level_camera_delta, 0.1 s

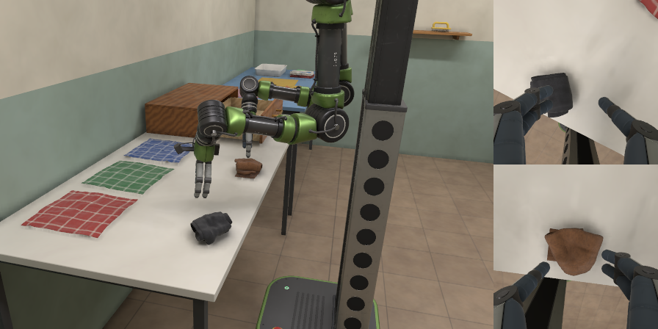R 20 544 1535, 0 100 3, -3 -3 100, 77, tips 0 -48 146, 12 46 147, -12 46 147. L -122 510 1102, -12 99 -2, -21 0 98, 67, tips 0 43 146, 12 -42 147, -12 -41 146. Base. Camera 642, 1 37 93, 100 -3 0

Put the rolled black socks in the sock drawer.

R501501500499502500508t500496500i500504500m500504500 L508506491501492498507t500504500i500496500m500496500 B500500500
